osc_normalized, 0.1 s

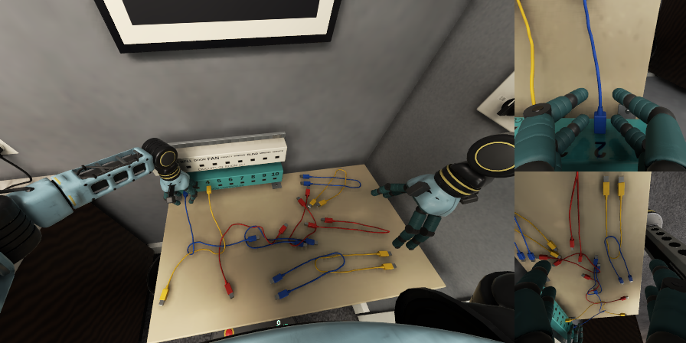R 282 -371 1021, 5 26 -97, -98 19 0, 112, tips 18 -66 131, 19 66 131, -19 66 131, -19 -66 131. L 531 179 862, 1 0 -100, 1 100 0, 28, tips 19 22 131, 19 -22 131, -19 -22 131, -19 22 131. Base. Camera 129 -14 1449, 62 -11 -77, -17 -99 0

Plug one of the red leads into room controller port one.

[0.000, 0.000, 0.000, 0.000, 0.000, 0.000, -1.00, 0.000, 0.000, 0.000, 0.000, 0.000, 0.000, 0.000, 0.000, 0.000, 0.000, 0.000, 0.000, -0.090, 0.000, 0.053, 0.001, 0.000, -0.014, 0.52, 0.000, 0.000, 0.000, 0.000, 0.000, 0.000, 0.000, 0.000, 0.000, 0.000, 0.000, 0.000, 0.000, 0.000, 0.000]
